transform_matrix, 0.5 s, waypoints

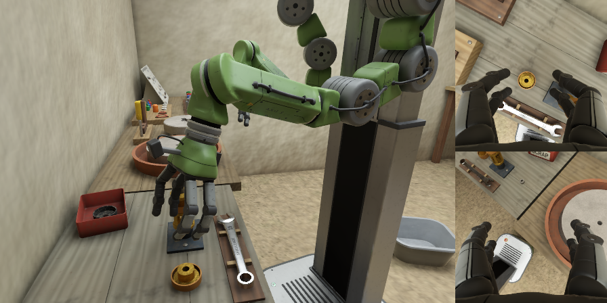R 329 -192 185, 45 35 -82, 50 -86 -9, 126, tips 18 -74 147, 18 74 147, -18 74 147, -18 -74 147. L 596 246 132, 37 9 -93, 24 -97 0, 69, tips 18 43 147, 18 -42 147, -18 -42 147, -18 42 147. Base. Camera 670 680 425, -35 -87 -36, -93 37 -1
right matrix: 0.739 0.497 0.455 0.329 0.368 -0.863 0.345 -0.192 0.564 -0.087 -0.821 0.185; gripper: 0.126; thumb: 0.018 -0.074 0.147; index: 0.018 0.074 0.147; middle: -0.018 0.074 0.147; ring: -0.018 -0.074 0.147
left matrix: 0.898 0.240 0.369 0.596 0.223 -0.971 0.088 0.246 0.380 0.003 -0.925 0.132; gripper: 0.069; thumb: 0.018 0.043 0.147; index: 0.018 -0.042 0.147; middle: -0.018 -0.042 0.147; ring: -0.018 0.042 0.147
base: 0.000 0.000 0.000

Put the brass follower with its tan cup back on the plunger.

right matrix: 0.738 0.497 0.456 0.328 0.368 -0.863 0.345 -0.192 0.565 -0.087 -0.820 0.185
left matrix: 0.817 0.349 0.460 0.600 0.303 -0.937 0.172 0.261 0.491 -0.001 -0.871 0.058; index: 0.018 -0.043 0.147; middle: -0.018 -0.043 0.147; ring: -0.018 0.043 0.147
